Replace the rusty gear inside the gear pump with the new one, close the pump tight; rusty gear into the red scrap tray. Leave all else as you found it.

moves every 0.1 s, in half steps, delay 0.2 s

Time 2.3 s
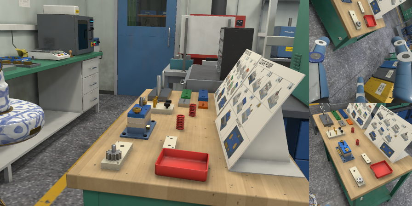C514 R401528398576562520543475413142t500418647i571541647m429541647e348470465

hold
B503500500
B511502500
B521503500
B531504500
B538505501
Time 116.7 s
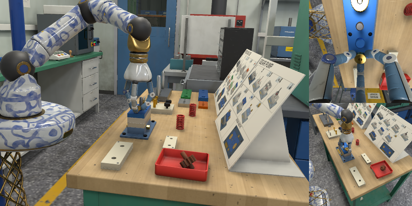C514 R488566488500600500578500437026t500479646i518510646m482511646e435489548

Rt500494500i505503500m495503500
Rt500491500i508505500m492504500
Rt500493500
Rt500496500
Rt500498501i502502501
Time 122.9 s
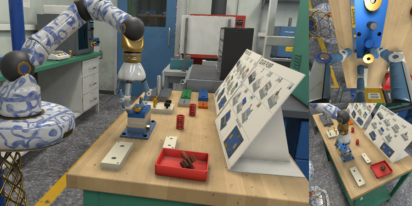C514 R483566488501600501578500437050t500469646i532516647m473516646e432487549

R524500460i484496498
R572500482i481492497
R567502513i493497498
R532502538i500501500
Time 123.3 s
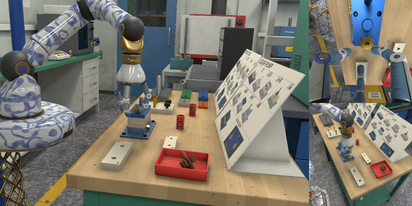C514 R486566479500600501578500437049t500468646i529516647m473516646e436487543

R520500554t500501500i503501501
R523502559t500504500
R479502536t500509499
R425498514e451476534
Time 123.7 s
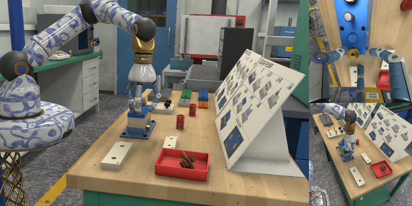C514 R493566486500600500578500438051t500462647i527516646m473516646e439490543

R431498488
R467500464t500499500
R481502448
R483500449i492500499
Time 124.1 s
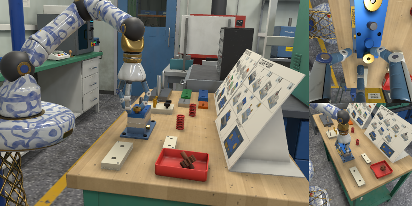C514 R483566488501600501578500437049t500470647i533516647m473516646e432487548

R524500460i485496498
R570500479i480493496
R569502514i491497498
R532502538i499500500
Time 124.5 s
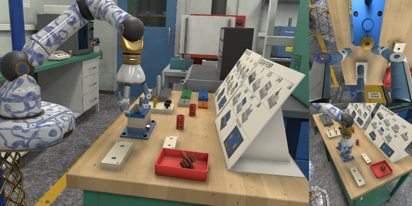C514 R485566479500600501578500437049t500468647i530516647m473516646e436486542

R515498549i503501501
R527500551
R524502528
R507500506t500507498
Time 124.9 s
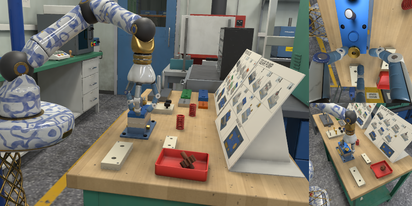C514 R492566486500600500578500438051t500462648i526516646m473516646e438490543

hold
Rt500506498
R495500503t500506499
R458500511t500506499
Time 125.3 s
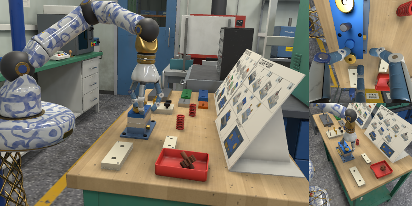C514 R494566488500600500578500437049t500466647i527516646m473516646e438490544

R423500513t500505499e453476534
R434498491t500501500e472482516
R469500464t500497501
R483502449
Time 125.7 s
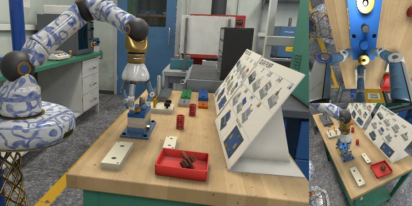C514 R484566489501600501578500437045t500472646i527516646m473516646e433487548

R483500449i491499499
R524500460i484496498
R570500481t500499500i482492497
R569502514i493497499
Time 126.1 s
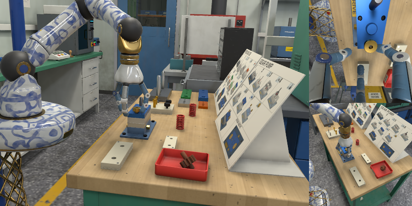C514 R482566480500600501578500437054t500469647i536521648m473516646e434486544

R532500540i500501500
R518498554i503501501
R523500559
R479502536t500508498
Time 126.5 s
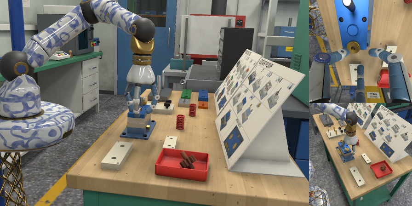C514 R491566482499600500578501438050t500463648i525515646m473516646e439490541

R425500514i501500500
R430500490
R467500464t500499500
R483500449e518500477
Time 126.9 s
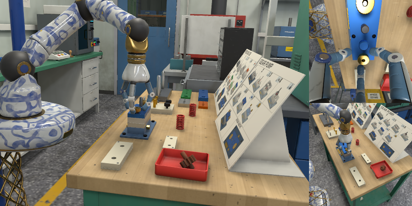C514 R484567489501600500578500437047t500469646i527516647m473516646e433487547

R483500449i492500499
R524502460i483499498
R570502479i479493496
R567500513i491497498
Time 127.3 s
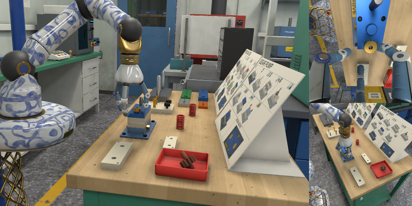C514 R482567480500600501578500437056t500468646i538521648m473516646e434485544

R534500539i500499500
R520498554i503500501
R525500559t500503500
R479500538t500508499
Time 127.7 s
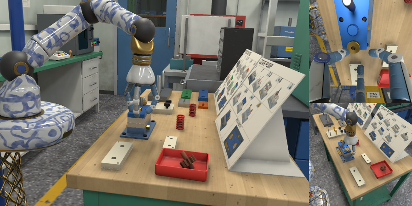C514 R491567482499600500578501437050t500462647i525515646m473516646e439489541

R423500513t500505499
R430500490t500502500
R468500462t500500501
R483500449t500499500e518500477
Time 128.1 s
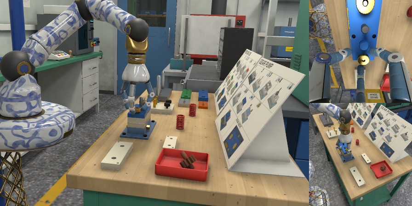C514 R484567489500600500578500437047t500469646i527516646m473516646e433487547

R483500449t500499500i492500499
R524500460i484497498
R570502479i480494497
R567502513i491498498
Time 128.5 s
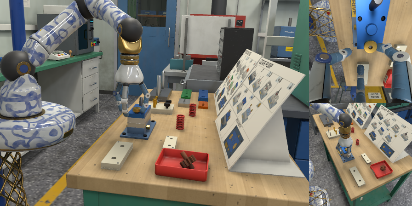C514 R482567480500600501578500437055t500468647i538521648m473516646e434485544

R534500541i499500500
R518498554i503500501
R523500561
R481500539t500508498
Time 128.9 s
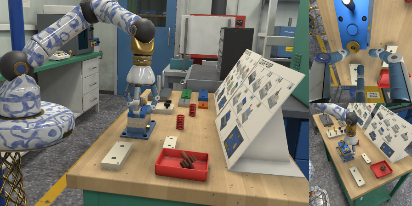C514 R491567482499600500578501438049t500463648i525515646m473516646e439489541

R425498514t500505499
R430498490
R467500464t500499500
R483502449
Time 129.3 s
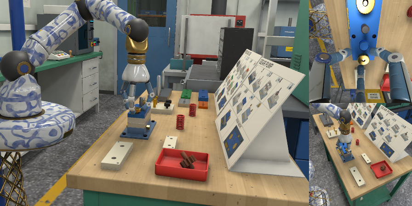C514 R484567489501600500578500437047t500469646i527516647m473516646e433486547

R483500449i492500498
R524500460i483499497e536520476
R569500479i480494496
R567502513i491497498
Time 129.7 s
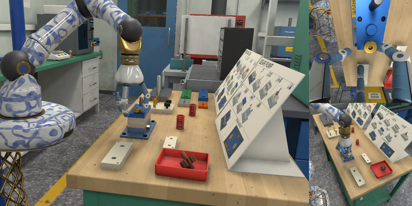C514 R482567480501600501578500437055t500468646i538521648m473516646e433484543

R534500539i500500501
R520498554t500501500
R524500557i503500501
R477502530t500508499
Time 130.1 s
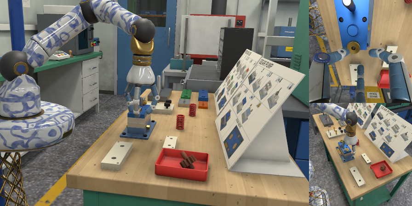C514 R491567482499600500578501438050t500462647i525516646m473516646e439489541

R423500505t500505499
R435498489
R477498474t500499500
R491500467
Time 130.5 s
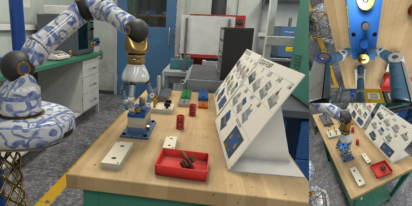C514 R484567488501600500578500437047t500469646i528516647m473516646e433486547

R484500470i492500499
R479500475i489499498
R488502479i484495498
R532500487i484491497
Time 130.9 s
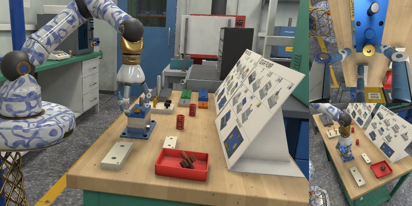C514 R483567483501600501578500437056t500468646i538522648m473516646e433485544

R573500494i488491497
R562502508i498497499
R523500524i504500501
R510498535t500504499i506502501
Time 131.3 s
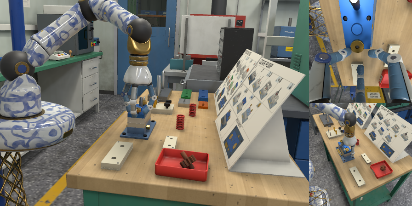C514 R490567480499600500578501437045t500466647i522514645m473516646e438487541

R510500535t500506499
R476500525e475494529
R436500518t500508498e457480533
R447498500t500503499e470482514
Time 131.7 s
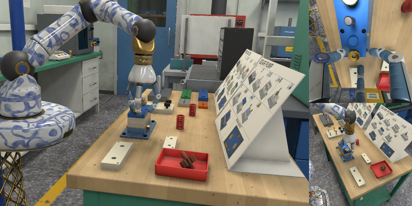C514 R491567486500600500578500438049t500465647i527516646m473516646e437488543

R480500481t500499500
R493502468t500498501i496497500
R491500469i492498499
R506500473i488498499
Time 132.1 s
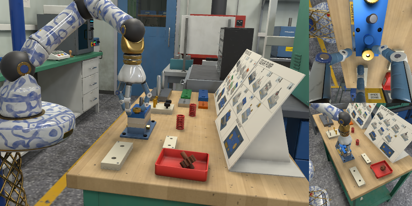C514 R484567486500600501578500437051t500469646i536516647m473516646e432485546

R526500484498498501500i482498498
R529500515500486502500i483497497
R520500548500474500500i495499499
R507500541500478500500i502501500
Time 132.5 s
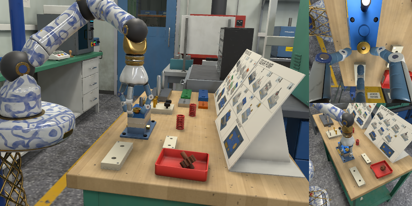C514 R486567482500600500579500438047t500468647i527515647m473516646e436486543

Ri505501501
hold
hold
R500500502500466498500
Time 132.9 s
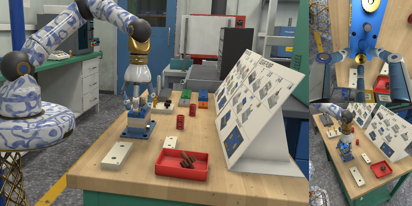C514 R488567488499600500586501448047t500468647i526515646m473516646e434486545

R500500500500438498500t500503500i498499500m502498500
R500498500500450500500t500509500i493496500m507496500
Rt500512500i490494500m510494500
Rt500511500i489494500m510494500
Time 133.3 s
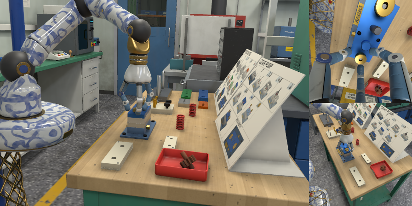C514 R488567488500600500596500473045t500470647i527515647m474515646e432484543

Rt500505498i493496497m506496497
Rt500517492i479488488m521488488
Rt500526484i470483477m532481476
Rt500527484i470482477m533481476
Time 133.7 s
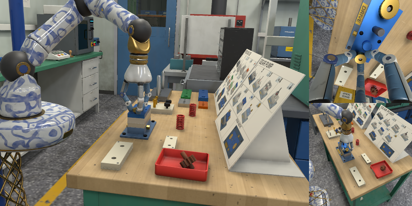C514 R488567488500600500597500476024t500480646i516510646m482511646e432483543

R500498500500504500500i470483477m532480475
R500498500500528500500t500529481i466481472m535478471
R500498500500556500500t500526484i469484477m531480476
R500496500500570500500m530479476
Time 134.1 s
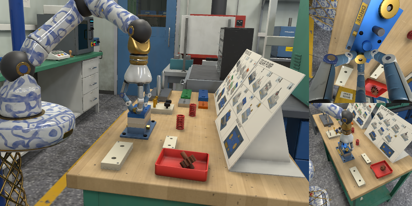C514 R488567488500600500596500473020t500482645i516508645m484511645e432483543

R500496500500568500500t500527483i467486475m531475473
R500498498500544500500t500525485i468489477m527473475
R498496500500518500500i467491478
Rt500528482i463489473m530470471
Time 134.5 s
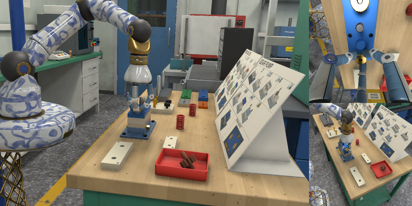C514 R488567488500600500575501433020t500483645i517504644m487515645e434487546

Rt500531478i460487467m533468465
Rt500526484i467486475m531474472
Rt500509496i487496494m511490494
Rt500499500i500501500m499500500
Rt500499500i501501500
R500498500t500498500i501501500m498500500
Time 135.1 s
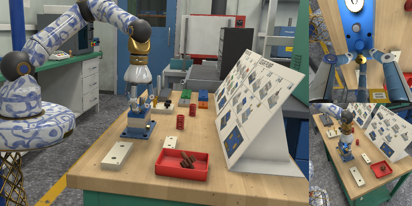C514 R488567488500600500572501431020t500483645i517504645m487515645e434488546

Rt500498500m498500500
Rt500495500i503503500m495500500
Rt500495500i504507500m493499500
Rt500495501i503507501m495498501
Rm497498501
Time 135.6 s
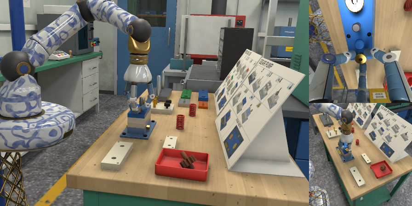C514 R488567488500600500572501431028t500479645i520506645m483516646e434488546

Rm498498501
hold
hold
R500476500t500499500
R500454500499500498500t500497500i503502500m498501500
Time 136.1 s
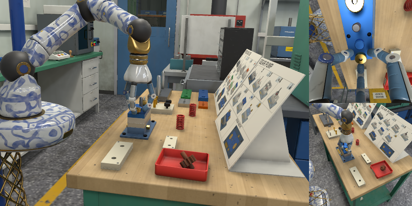C514 R488567488500600500572501431037t500474646i523513646m477514647e434488546

R498444500498500489500t500496500m497502500
R496446499496500481500m498501500e458472513
R494450501496500474500t500495500i505503500m495503500
R493452503494500472500t500497500i503502500m497501500
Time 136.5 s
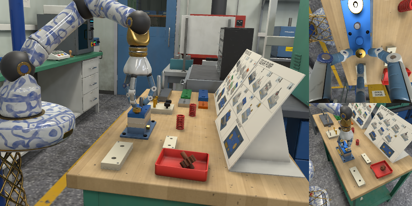C514 R488560488503600500572498431041t500471646i525514646m475514647e431484546

R489454502495500470500t500493500i506504500m493504500
R487456503493500470500t500498500i502502500m498501500
R483456502493500470500t500493500i506504500m494504500
R481456504495500468500t500498500i503501500m498501500e431486525
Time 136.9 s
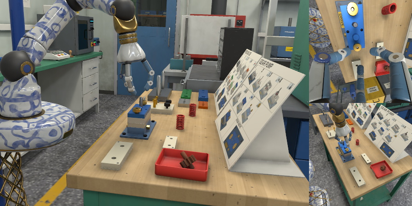C514 R487549488523597496570481431052t500466646i529517646m471517647e418478550

R479458503495500470500t500493500i507504500m493504500e433492526
R481460504495500470500t500498500i502501500m498501500e434498526
R481458504495500470500t500493500i506504500m494504499
R483462502494502472500t500491500i508505500m492505499
